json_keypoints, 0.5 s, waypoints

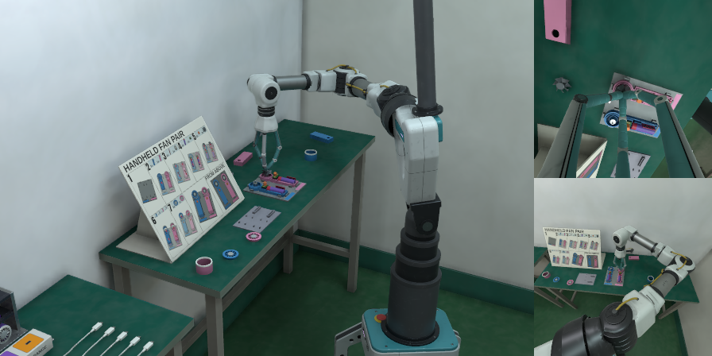R 478 -387 54, 0 0 -100, -74 67 0, 0, tips 0 -6 200, 5 2 200, -5 2 200. Base. Camera 551 1823 1097, -3 -90 -44, -100 3 0
{"arm": {"points": [477.8, -386.9, 173.9, 485.3, -393.3, 53.9, 470.5, -379.9, 53.9], "thumb": [0.0, -6.3, 199.7], "index": [4.5, 2.1, 200.3], "middle": [-4.8, 2.2, 200.3]}, "base": [0.0, 0.0, 0.000]}

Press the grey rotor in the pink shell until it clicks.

{"arm": {"points": [477.8, -386.5, 160.4, 485.3, -393.0, 40.4, 470.5, -379.6, 40.5], "thumb": [0.0, 0.6, 197.2], "index": [-5.0, -3.5, 196.1], "middle": [4.7, -3.4, 196.1]}, "base": [-0.2, 0.0, 0.000]}
